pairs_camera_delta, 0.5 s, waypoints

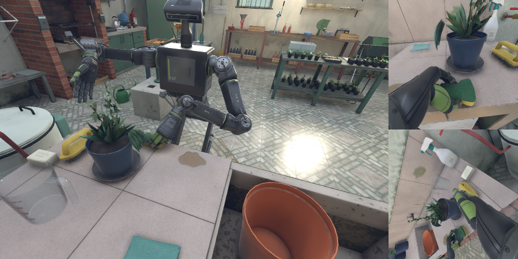R -393 -195 716, 76 50 -41, -57 82 -7, 30, tips 55 104 75, 27 144 97, 4 153 102, -18 145 97, -40 123 85. L -182 51 798, -61 66 44, 12 -47 87, 32, tips 15 -20 124, 23 -67 126, 7 -69 125, -10 -41 59, -21 -40 53. Camera 526, 4 -82 -57

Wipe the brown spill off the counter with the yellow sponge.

R: position x=+0 y=+0 z=+0 grip=-1 thumb thumb_x=+0 thumb_y=+1 thumb_z=-1 index index_x=+0 index_y=+0 index_z=+0 middle middle_x=+0 middle_y=-1 middle_z=+0 ring ring_x=+0 ring_y=+0 ring_z=+0 little little_x=+0 little_y=+0 little_z=+1 | L: position x=+54 y=+11 z=-11 rotation rx=+0.1 ry=+0.0 rz=+0.0 grip=-9 thumb thumb_x=+0 thumb_y=-3 thumb_z=+0 index index_x=+0 index_y=+3 index_z=+0 middle middle_x=-1 middle_y=+3 middle_z=+0 ring ring_x=-1 ring_y=+0 ring_z=+3 little little_x=+0 little_y=+1 little_z=+3
